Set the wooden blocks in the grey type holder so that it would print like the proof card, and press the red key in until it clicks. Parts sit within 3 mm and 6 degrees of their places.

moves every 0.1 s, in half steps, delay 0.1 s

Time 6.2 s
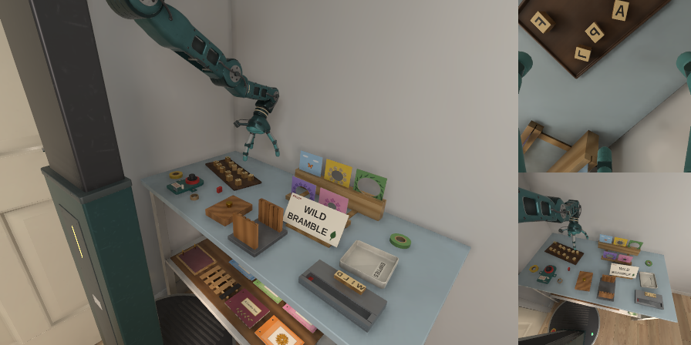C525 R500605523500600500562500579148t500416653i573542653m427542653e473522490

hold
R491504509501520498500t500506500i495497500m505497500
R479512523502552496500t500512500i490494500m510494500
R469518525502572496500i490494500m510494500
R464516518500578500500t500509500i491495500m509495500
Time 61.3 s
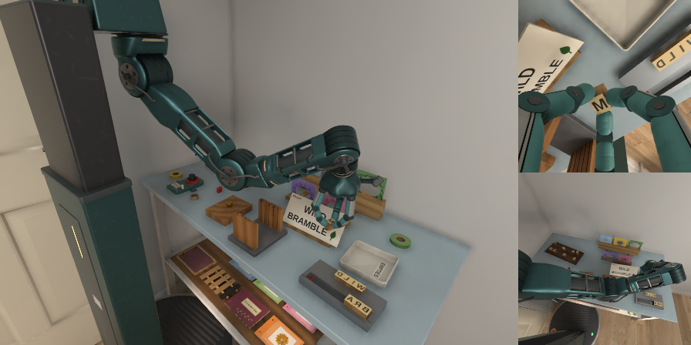C525 R549606389498600502453501412018t500479652i509505652m482510652e487572402

R484544400496484498500
R484546409496482498500
R485546423497480496500
R487546437499480497500
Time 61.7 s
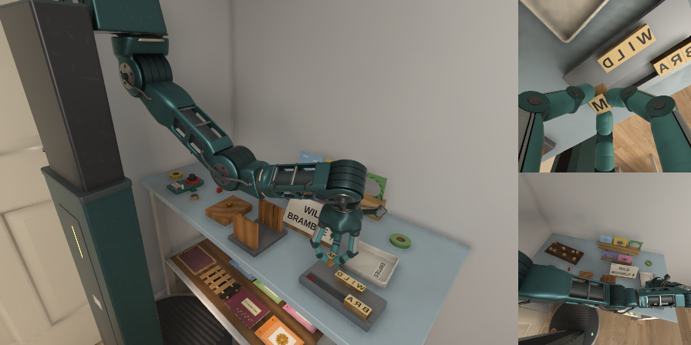C525 R545616370499600501465500406018t500479652i509505652m482510652e487565392

R490536457499484497500
R494518481
hold
hold
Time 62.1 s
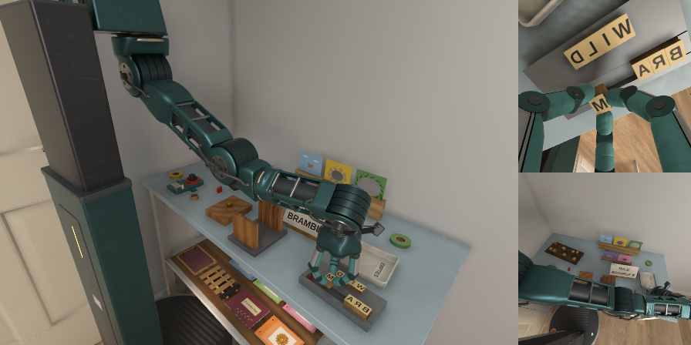C525 R544621364500600501472501404018t500479652i509505652m482510652e487560388

hold
hold
R502508501499498502500
R501516503
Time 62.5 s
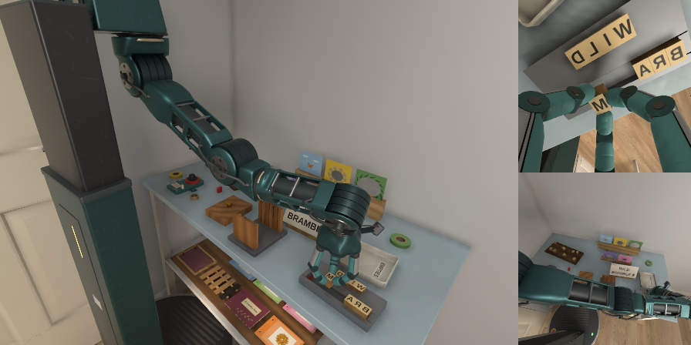C525 R544622364500600500472500404018t500479652i509505652m482510652e487560388

R501518503500498500500
R500518500t500504498m505499498
R500516500m505499498
R500514500m505499498
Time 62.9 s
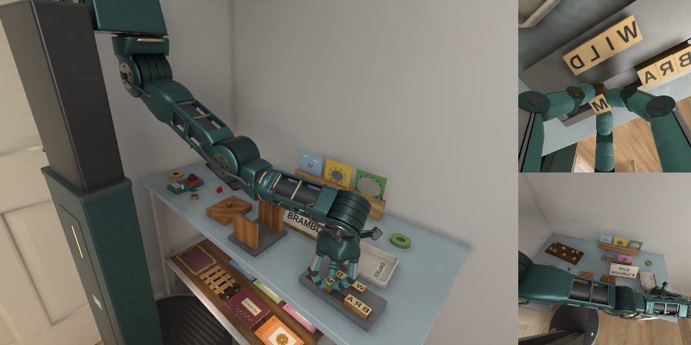C525 R544626365500600500473500404017t500480652i509505652m482510652e488558388

R500512500m505499498
R500508500t500503499m505499498
R500504500m505499498
Rm505499498
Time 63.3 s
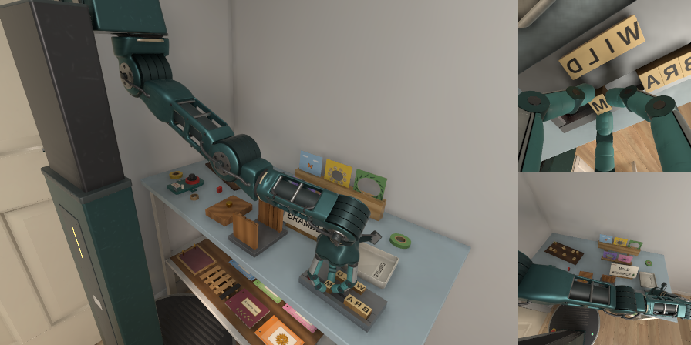C525 R544627365500600500473500404017t500480652i509505652m483510652e488557387

Rm505499499
Rm505499499
Rt500503499i499499499m504499499
Rt500501500i499500500m501500500
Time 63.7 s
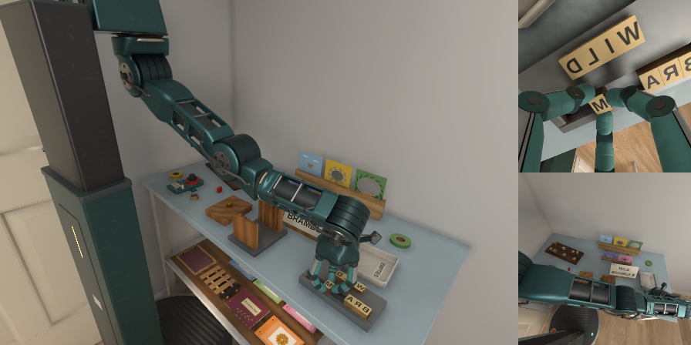C525 R544627365500600500473500404018t500479652i509505652m482510652e488557387

Rt500499500i501500500m500500499
Rt500499500i501501500m499501500
Rt500498500i502501500m498501500
R500500500t500497500i503502500m498501500
Ri502501500m498501500
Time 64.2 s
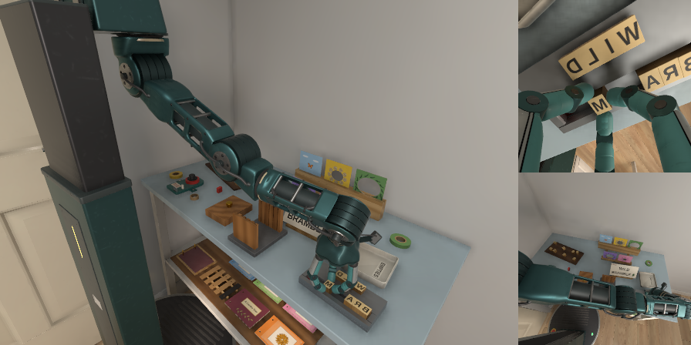C525 R544627365500600500473500404021t500478652i510506652m481511652e488557387

hold
R500496500
R500476500
R503456504498498499500t500501500i505503500m501500500
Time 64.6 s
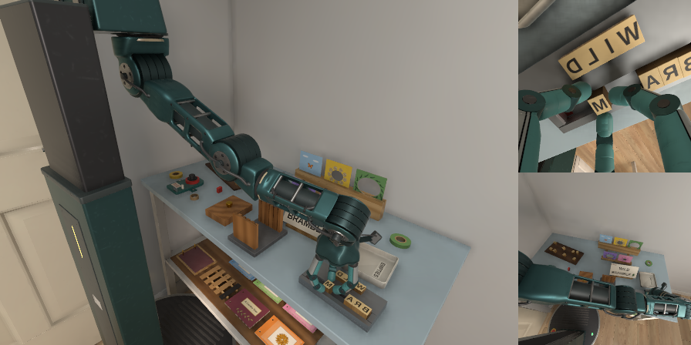C525 R544627365500600500473500404025t500476652i512507652m479512652e488558387

R521452520495482497500t500502500i507504501
R541460539492464494500i507504501
R553470547488444492500
R552484549482432491500
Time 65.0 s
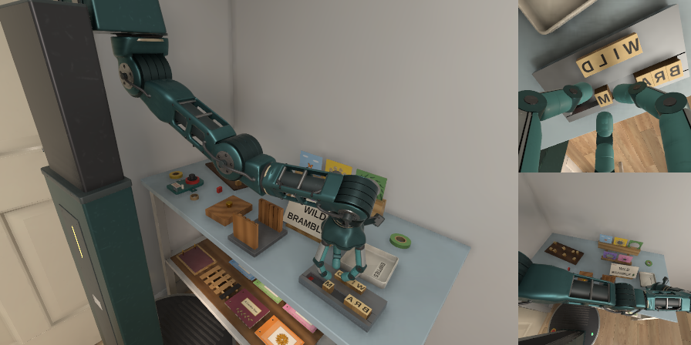C525 R550617369504600496490497401028t500477652i518510653m480512652e493555392

R552490549479420489500
R549496549477412488500
R549494549475408487500
R547496549477406488500
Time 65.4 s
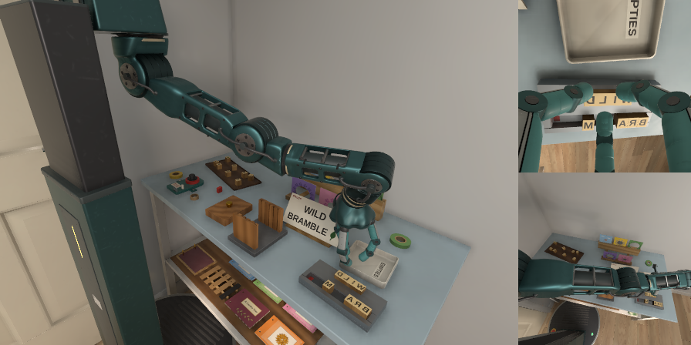C525 R561616379517598487546480414029t500477652i519511653m480511652e501549401

R544492545478406491500
R542486546479406494500
R536480549479404498500
R530472551479404503500
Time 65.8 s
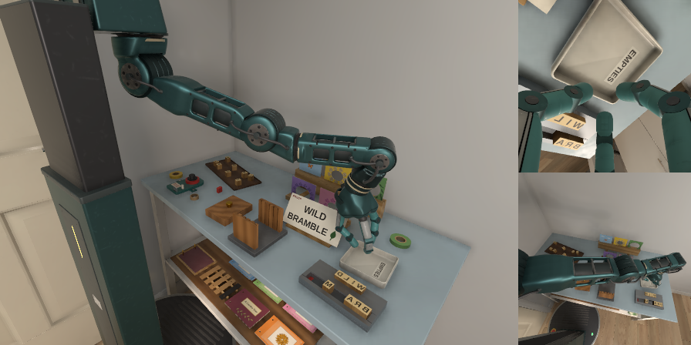C525 R571614389532594488588466466029t500477652i519511653m480511652e505547411

R525464553478404507500
R520460557480404512500
R514460565481406515500
R509460572482406518500
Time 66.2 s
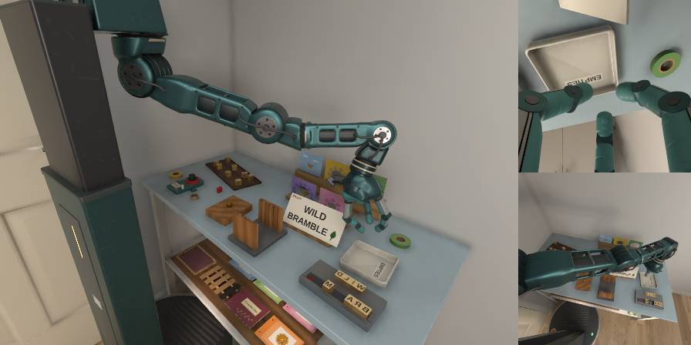C525 R576605403530595499586473544029t500477652i519511653m480511652e509544422

R498466580483408520500
R490470587484408523500
R479480595485412521500
R473486598487414521500
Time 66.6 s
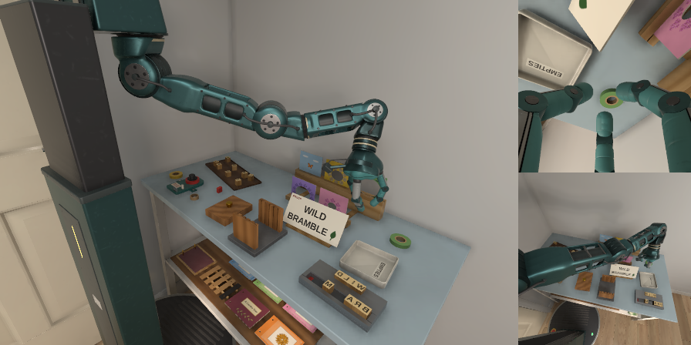C525 R575599418517599502549490586029t500477652i519511653m480511652e508550435

R461494604488418519500
R456496605490420515500
R449498609492422512500
R444500611493424510500
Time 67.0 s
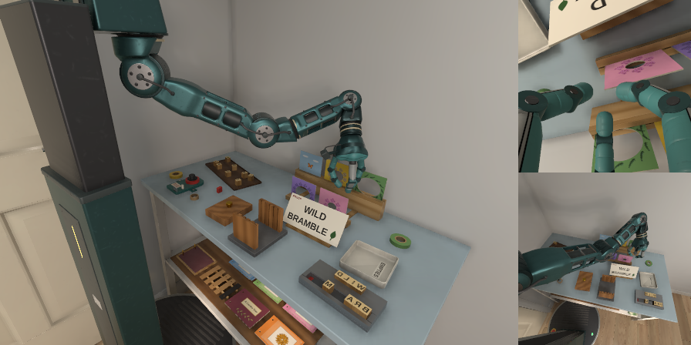C525 R566598440504600500493500600029t500477652i519511653m480511652e500563449

R438500610495426506500
R433502610497430505500
R427504609498432504500
R423506607499434502500
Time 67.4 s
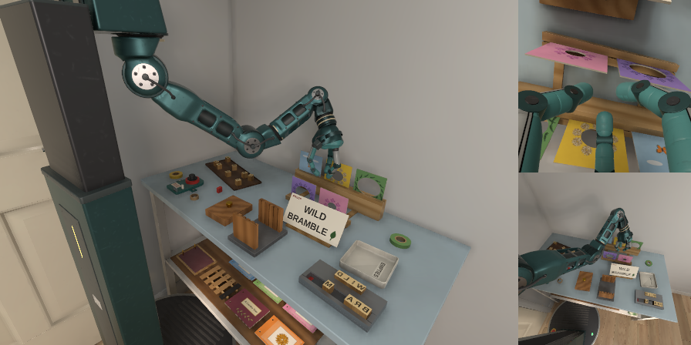C525 R553598463500600497443503582029t500477652i519511653m480511652e488575460

R418510604501436503500
R414514602501440503500
R412518599502442501500
R411522596502442501500
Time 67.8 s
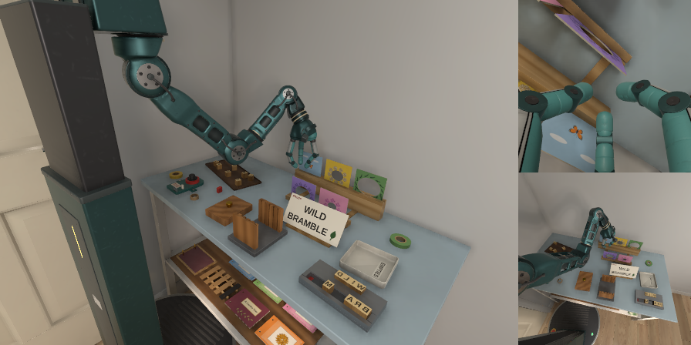C525 R536600485501600497413503549029t500477652i519511653m480511652e474584467

R410526593503444504500
R406528592503446504500
R406528589501448503500
R404530588501448503500
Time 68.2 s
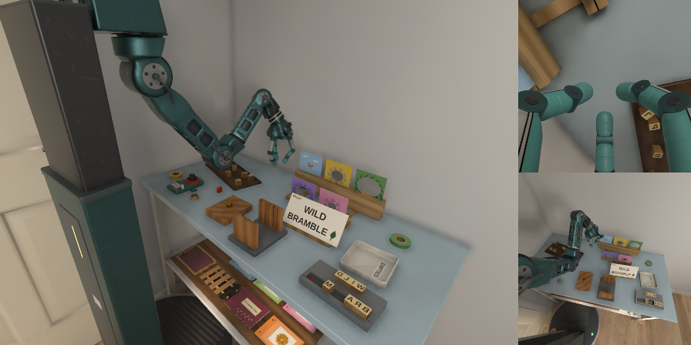C525 R516605504501600498400501510029t500477652i519511653m480511652e461590471

R405530586503450504500
R407530583503452504500
R409528577502452501500
R411528574502454501500
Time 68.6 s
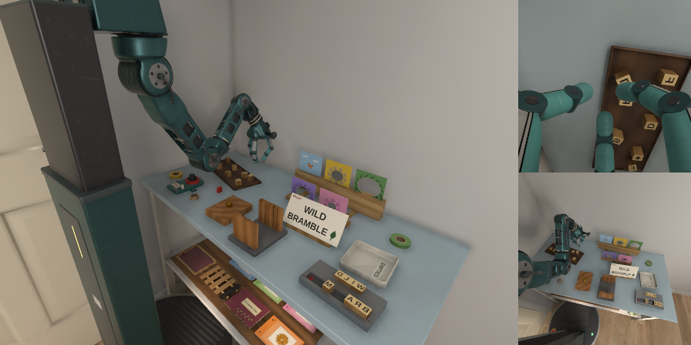C525 R496612522500600499404500473029t500477652i519511653m480511652e450593473

R416528568504456502500
R422528561504458502500
R434528552502460501500
R448526541500464500500
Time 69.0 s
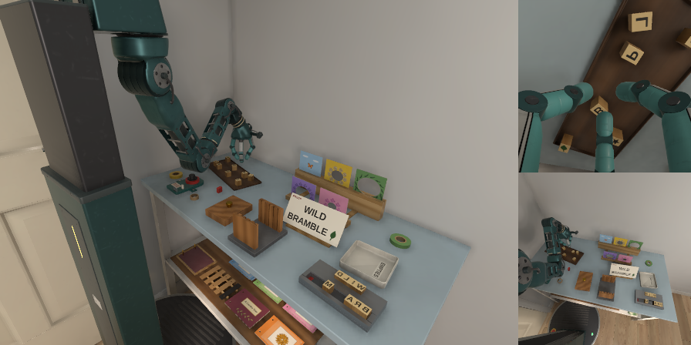C525 R479618536500600500417500444029t500477652i519511653m480511652e443594474

R470516523502478501500
R489506508502492501500
hold
hold
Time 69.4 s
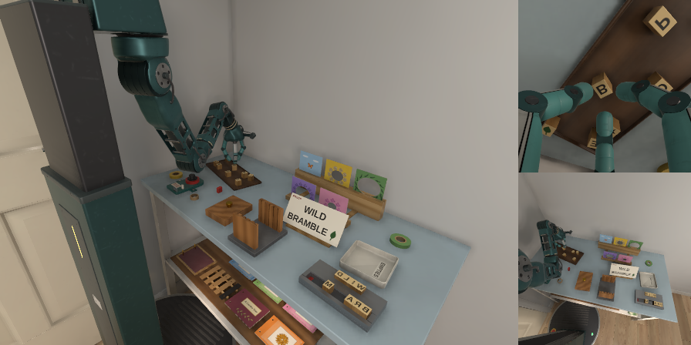C525 R473620540500600500425500433029t500477652i519511653m480511652e441595474

hold
R500510500
R499522502
R500528500
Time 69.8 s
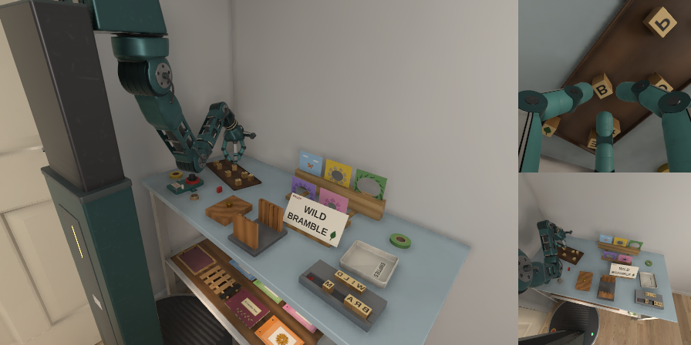C525 R473622540500600500425500434029t500477652i519511653m480511652e441595473

R500528500
R500526500
R500520500
R500512500
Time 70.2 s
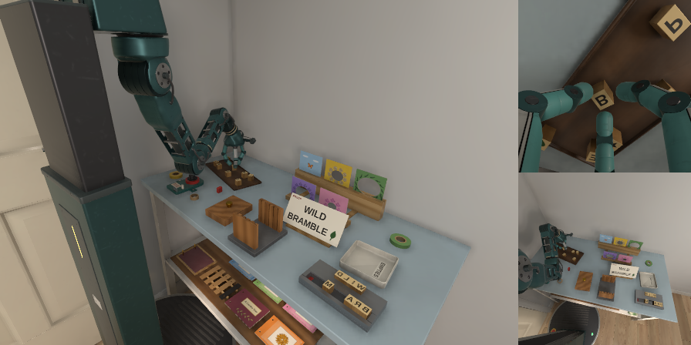C525 R473627540500600500425500434029t500477652i519511653m480511652e440596471

R500504500
hold
hold
Rt500505500i495497500m504498500
hold
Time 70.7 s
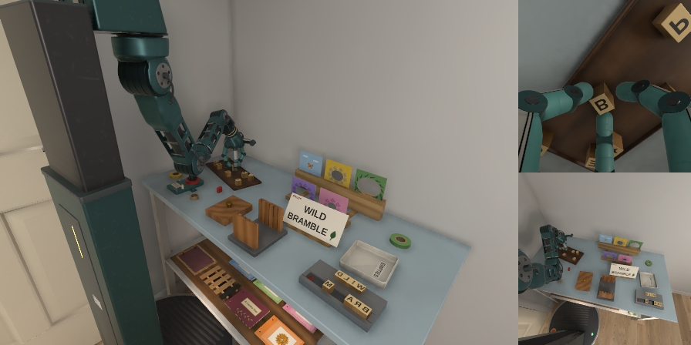C525 R473628540500600500425500434029t500478652i519511653m480511652e440596471

Rt500505500i495497500m504498500
Rt500499500i495497500m500500499
Ri495497499m500500499
Ri495497499
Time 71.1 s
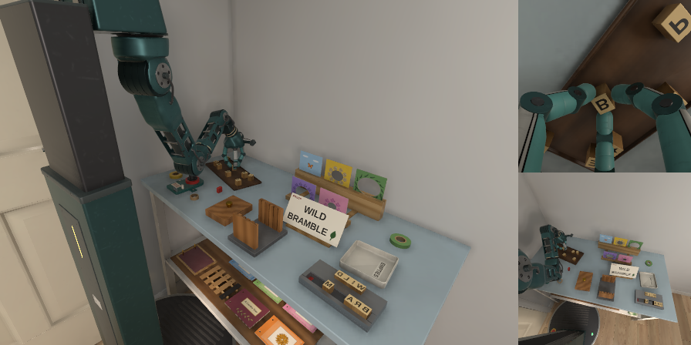C525 R473628540500600500425500434022t500480653i513508653m481511653e440596471

Ri495497500
hold
Ri495497500
Ri494497499
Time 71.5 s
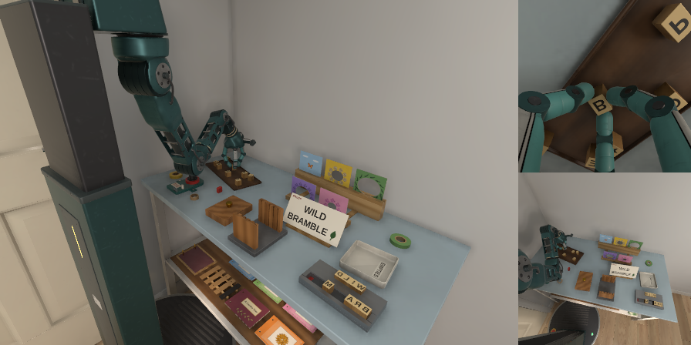C525 R473628540500600500425500434019t500479653i508505653m481511652e440596471

Rt500505498i495497497m504498498
hold
R500482500t500505498m505497498
R500450500t500504499
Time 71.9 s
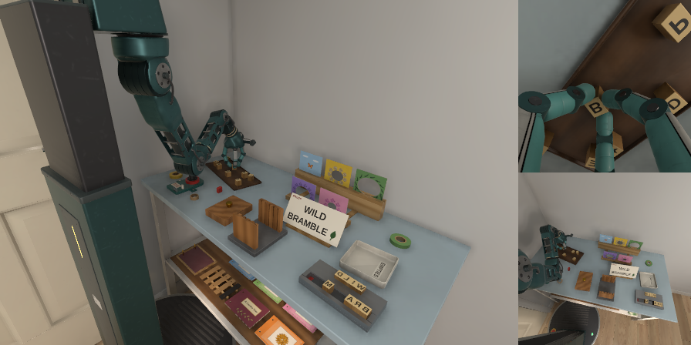C525 R473628540500600500425500434015t500480652i505503652m482511652e440596471

R519432485499510502500
R550438458495526502500m504498499
R576450433492538503500
R590456420492544503500
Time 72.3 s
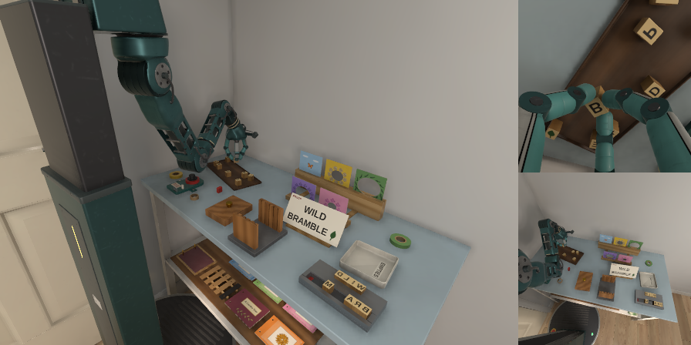C525 R480616535499600498418498443014t500480653i505503651m482511652e446593475

R593458413493546501500
R591462409494548499500
R588464406495548497500
R585466402495546497500
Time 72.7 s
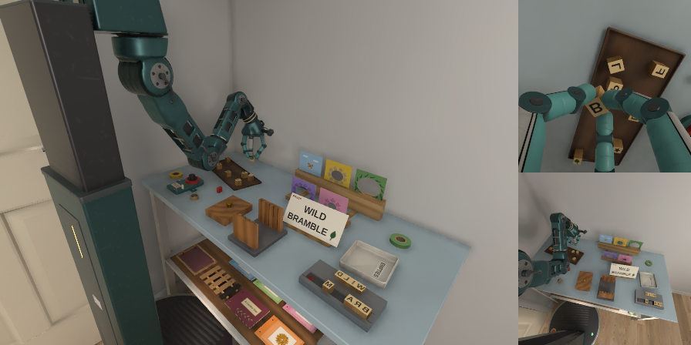C525 R499607516497600495404496474014t500481653i505503651m482511652e456591473

R586466398494546495500
R582468396494546495500
R578470394492546494500
R575472392492544494500i498500499m505498498
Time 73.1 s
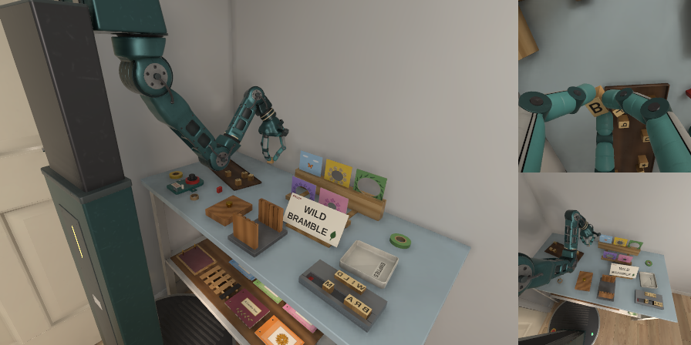C525 R519600492498600492401499512014t500481653i505503651m482511652e467588468

R572478389492544494500
R568482384491546495500
R559486380493546496500
R552488376496546496500
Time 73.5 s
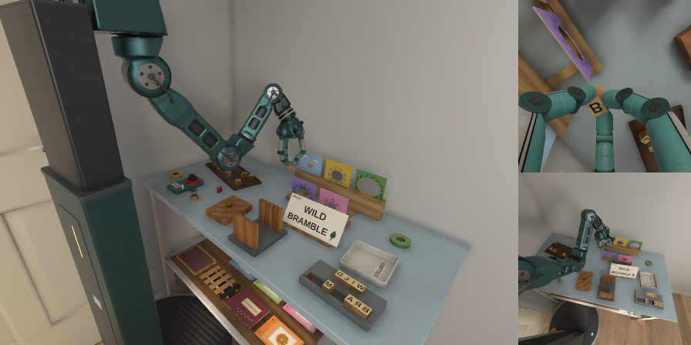C525 R531596471498599488408503540014t500481653i505503651m482510652e477585460

R540494372499546493500
R528498369502548492500i498500499m505498498
R519504366504550493500i498500499m505498498
R511512364505550494500i498500499m505499498
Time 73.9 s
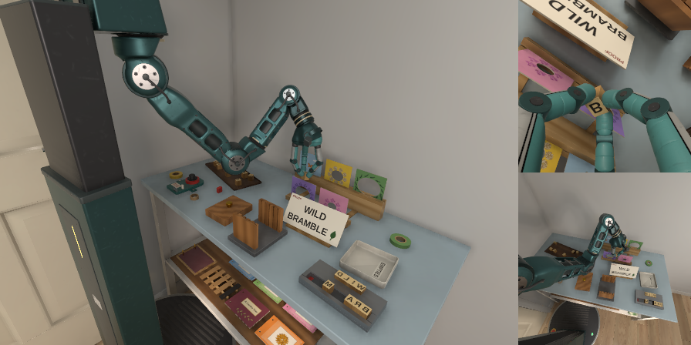C525 R539595443498599490428506569014t500481653i505503651m482510652e482584447

R505520366505552494500i498500499m505499498
R502528369506552496500i498500499m505499498
R499536369506552496500i498500499m505499498
R498542371504552496500m505499498
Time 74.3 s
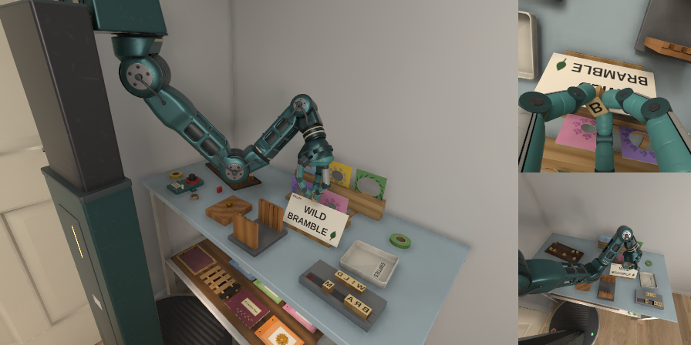C525 R540600415498600496458503591014t500481653i505503651m482510652e483585432

R496546375502552496500m505499498
R494548378501550498500m505499498
R495548385501548498500m505499498
R495548394501546498500t500504498m505499498
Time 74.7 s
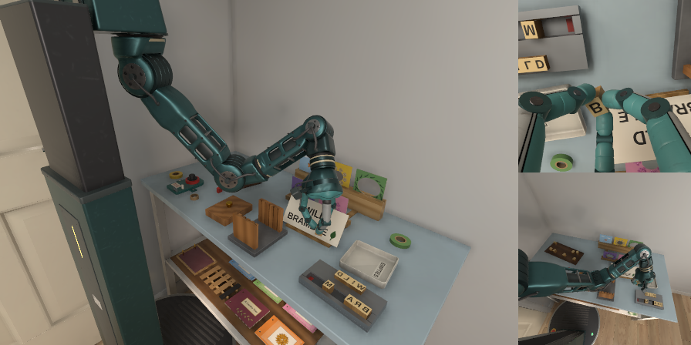C525 R539610389499600499495501600014t500480653i505503651m482510652e483583420

R495548412501542498500m505499498
R496548428499540497500m505499498
R497536453499530497500m505499499
R499516479m505499499
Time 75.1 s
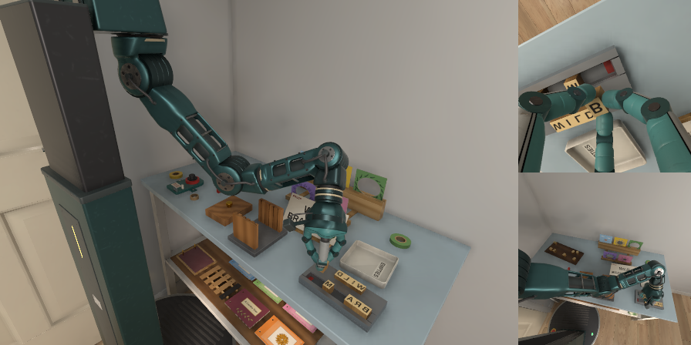C525 R538620371500600500525500597014t500481652i505503651m482510652e484580412

Rm505499499
R499500502500500500500m506499498
R499500502m506499498
Rm506499498
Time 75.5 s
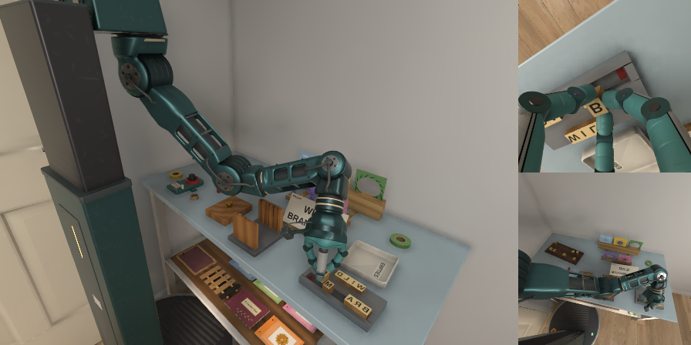C525 R538621370500600500528500596014t500481652i505503651m482511652e484580411

R497498501m506499498
R493498505m506499498
R490504506499498502500m506499498
R494512504m506499498
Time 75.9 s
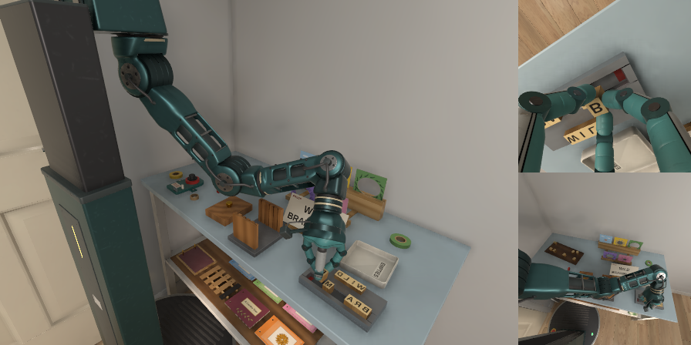C525 R537621371500600500528500596014t500481652i505503651m482510652e483581412

R497516501m506499498
R500518500m506499498
R501518498m506499498
R501516498m506499498
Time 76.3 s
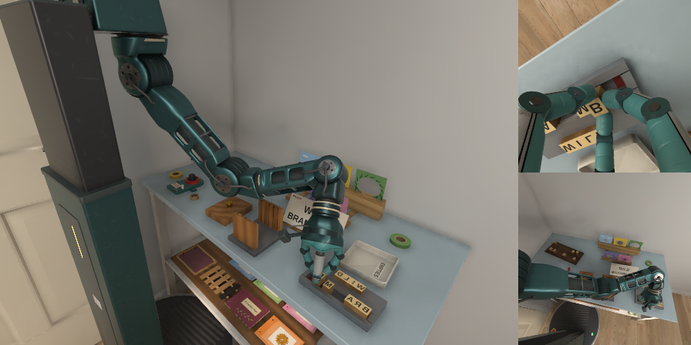C525 R537625371499600500527500596014t500481652i505503651m482511652e483581412

R505514494m506499498
R513510487i498500500m506498498
R519504480t500503499i498499499m505498498
R521502477
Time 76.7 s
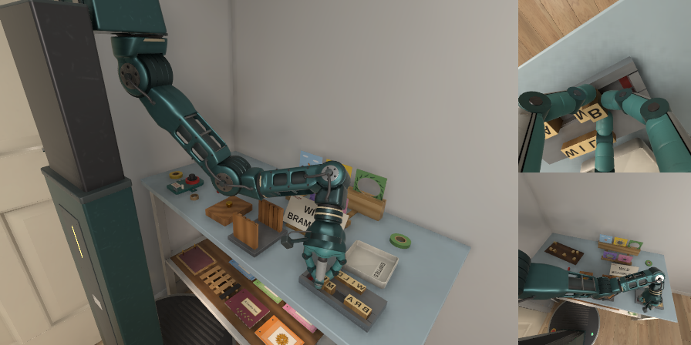C525 R539627368499600500527500596013t500481652i504502651m482511652e485579411

R521502477
R521500477
R518500482
R510502489
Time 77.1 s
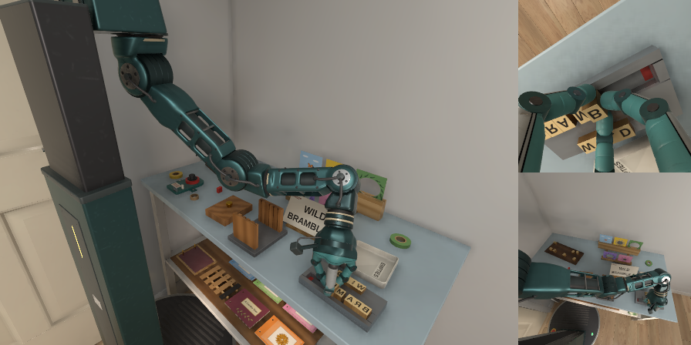C525 R544627364499600500527500596013t500481652i504502650m482511652e489573408

R504502496
hold
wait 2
Rt500502500m503499499
Rt500499500i499500500m500500501
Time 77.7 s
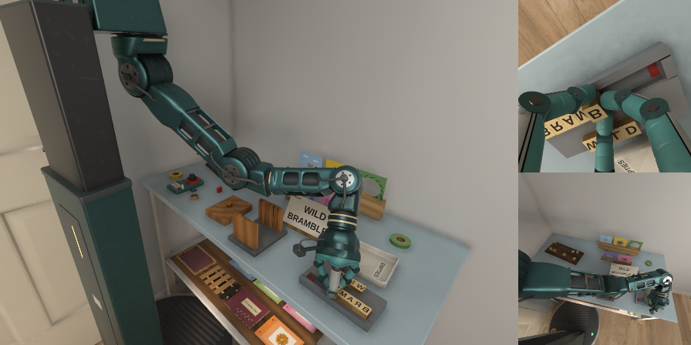C525 R544627363499600500527500596014t500481652i504502651m481511653e489573407

Ri501501500m499501500
R501504498t500498500i502501500m499501500
Rt500498500i503502500m498501499
Rt500497500i503502500m497501500
Rt500497500i503502500m496502500
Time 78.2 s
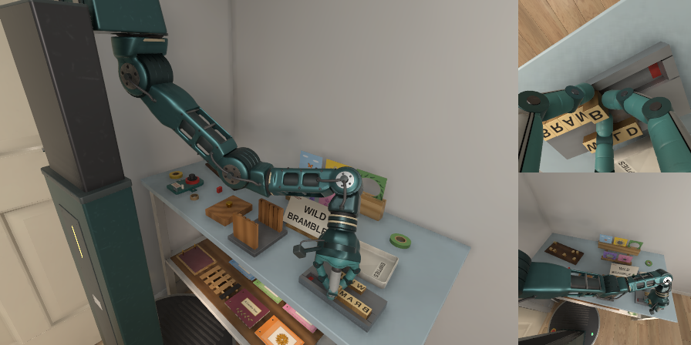C525 R544627363499600500527500596019t500478652i506504651m479512652e489573407

hold
Rt500500499
Rt500502500
R502486501t500502500
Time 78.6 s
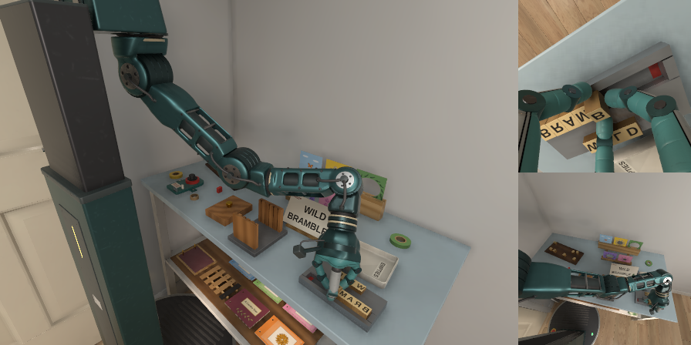C525 R544627363499600500527500596023t500477652i508505651m477514652e489573407

R499464502
R501450525500492500500i505503501m501499500
R501452565502476501500i510506501m502499500
R501456599501462503500t500499500m503498500
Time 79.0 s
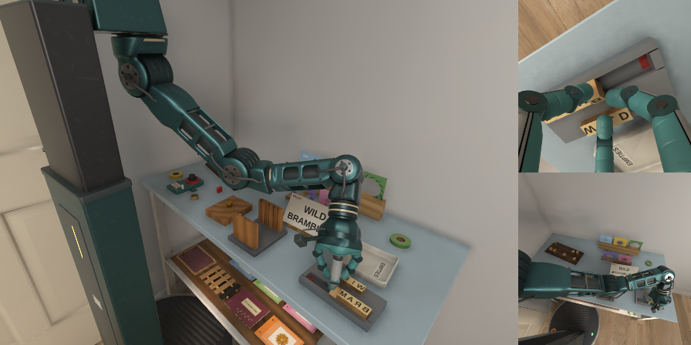C525 R545619369500600500520500598025t500478652i512507651m477513652e488575410

R498456614501456503500i507504501m503498500
R498454618502456501500i504502501
R498454620502454501500
R496456623500454500500
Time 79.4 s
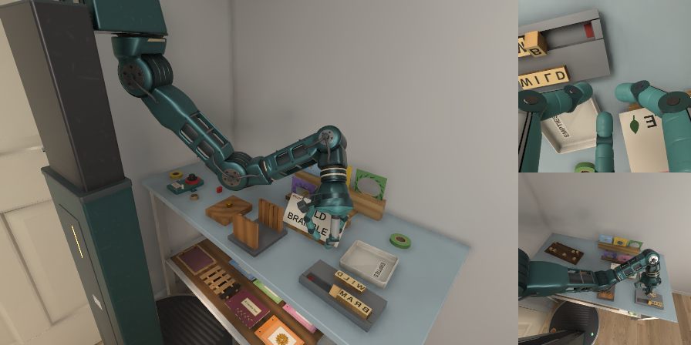C525 R544609394499600500488500599029t500477652i519511652m480512652e485582423

R495458625500452500500
R494460627502450501500
R493464629501450503500
R490470630498450504500
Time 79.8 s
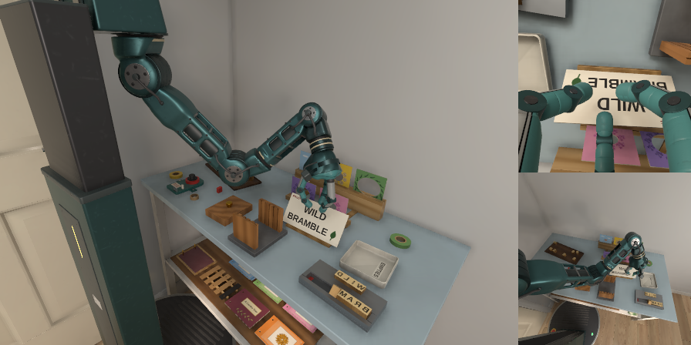C525 R543600424499600499450500586029t500477652i519511652m480511652e484584436

R489478629498448504500
R486486630498446504500
R481490630499448506500
R476494627498448508500
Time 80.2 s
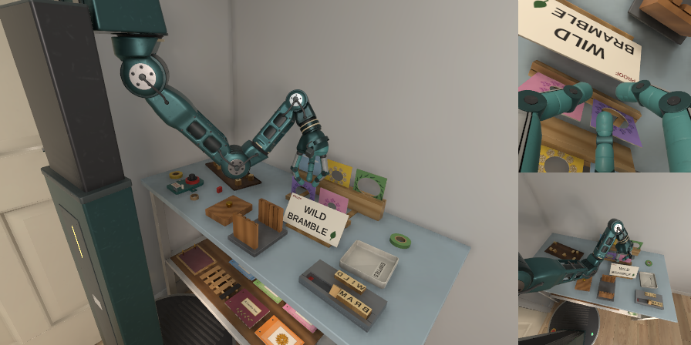C525 R540597448497600496424500565029t500477652i519511652m480511652e482584449

R471498624499448506500
R461504621499448506500
R452508617499446506500
R443516612502446505500
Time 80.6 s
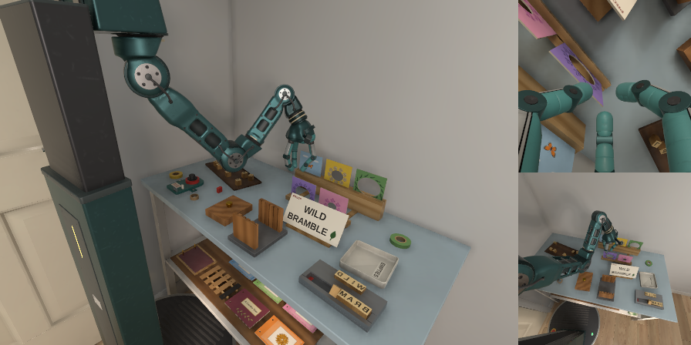C525 R532597473494599492405497531029t500477652i519511652m480511652e476585461

R437526607504446506500
R433536601504446506500
R430542594503446508500
R428546589503448508500
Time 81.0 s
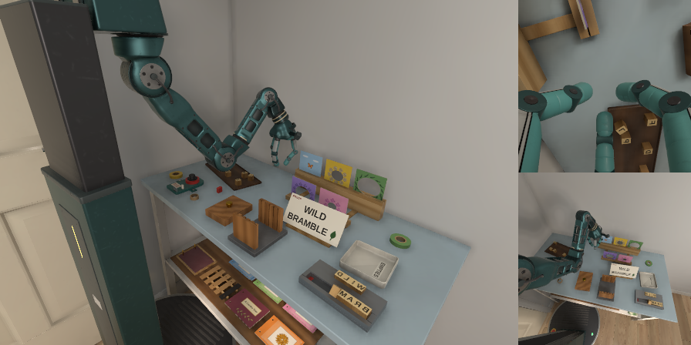C525 R518604495493599490401492491029t500477652i519511652m480511652e466589467

R424550583504450506500
R425550572506452505500
R428546562508456502500
R431542548511460496500
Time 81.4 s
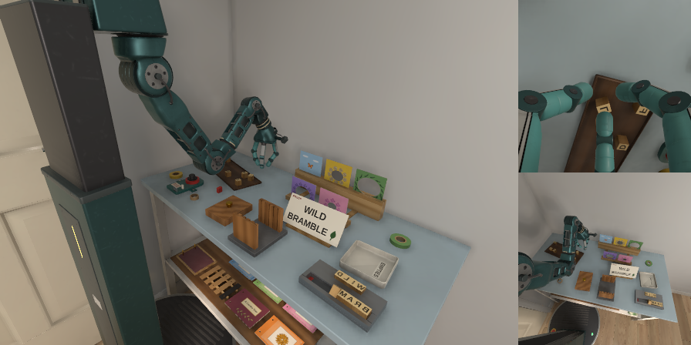C525 R502615511493599491410490457029t500477652i519511652m480511652e456594467

R435538532518466491500
R452526516518476491500
R478512504510490494500
hold
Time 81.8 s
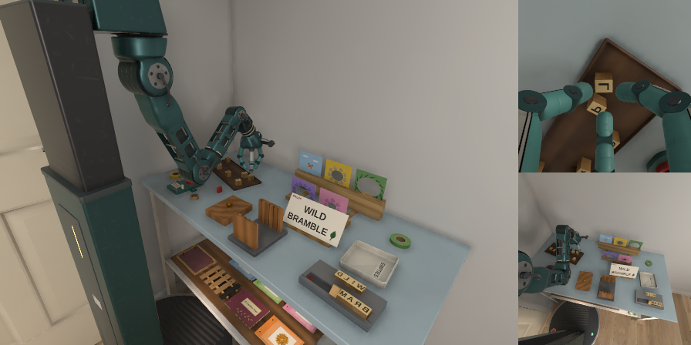C525 R492620515500600500419500441029t500477652i519511652m480511652e446599461

R502502501
hold
Rm501499500
hold
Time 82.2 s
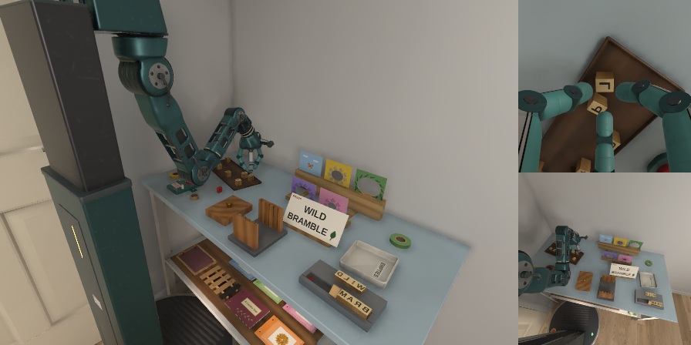C525 R492620515500600500419500442029t500477652i519511652m480511652e446599461

hold
Rm501499500
hold
Rm501499500
hold
